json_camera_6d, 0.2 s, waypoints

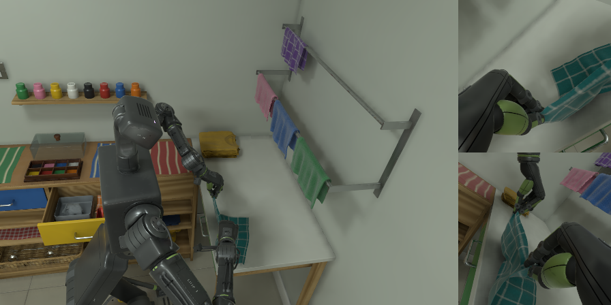R -24 327 1357, -5 38 92, 9 -92 39, 0, tips 12 43 124, 21 50 125, 3 49 127, -12 47 121, -27 49 110. L -67 195 1527, -7 79 60, -99 4 -16, 0, tips 15 -41 125, 21 -51 126, 4 -46 125, -13 -47 122, -27 -49 109. Base. Camera 1383, 10 -79 -60
{"right": {"position": [-0.024, 0.327, 1.357], "rotation": [-0.995, -0.100, -0.009, 0.089, -0.918, 0.387], "gripper": 0.000, "thumb": [0.012, 0.043, 0.124], "index": [0.021, 0.050, 0.125], "middle": [0.003, 0.049, 0.127], "ring": [-0.012, 0.047, 0.121], "little": [-0.027, 0.049, 0.110]}, "left": {"position": [-0.067, 0.195, 1.527], "rotation": [0.157, 0.607, -0.779, -0.985, 0.043, -0.164], "gripper": 0.000, "thumb": [0.015, -0.041, 0.125], "index": [0.021, -0.051, 0.126], "middle": [0.004, -0.046, 0.125], "ring": [-0.013, -0.047, 0.122], "little": [-0.027, -0.049, 0.109]}, "base": [0.000, 0.000, 0.000]}

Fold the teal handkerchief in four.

{"right": {"position": [-0.030, 0.330, 1.356], "rotation": [-0.993, -0.116, 0.012, 0.112, -0.915, 0.387], "gripper": 0.000, "thumb": [0.018, 0.065, 0.114], "index": [0.020, 0.037, 0.120], "middle": [0.005, 0.041, 0.123], "ring": [-0.012, 0.047, 0.121], "little": [-0.027, 0.049, 0.110]}, "left": {"position": [-0.061, 0.198, 1.527], "rotation": [0.122, 0.607, -0.786, -0.990, 0.021, -0.138], "gripper": 0.000, "thumb": [0.018, -0.066, 0.115], "index": [0.020, -0.037, 0.120], "middle": [0.004, -0.041, 0.122], "ring": [-0.013, -0.048, 0.122], "little": [-0.027, -0.050, 0.109]}, "base": [0.000, 0.000, 0.000]}
